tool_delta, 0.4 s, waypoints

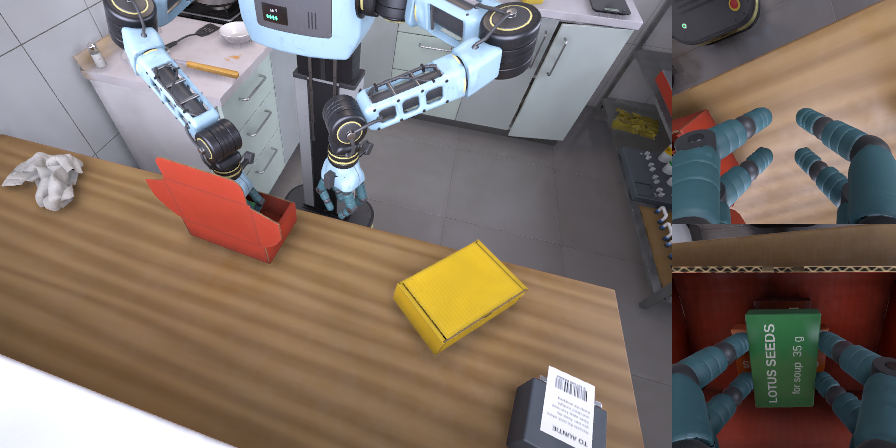R -226 671 558, -1 100 1, 93 1 -37, 47, tips 18 -32 131, 19 32 131, -19 32 131, -19 -32 131. L 19 594 517, 0 100 0, 76 0 -65, 17, tips 18 17 131, 19 -17 131, -19 -17 131, -19 17 131. Base. Camera 730, 1 79 62, 100 -1 0

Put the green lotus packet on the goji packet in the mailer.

R500501513500499500485t500507499i500488498m500487497r500512498 L500500500t500500500i500500500m500500500r500500500 B500500500
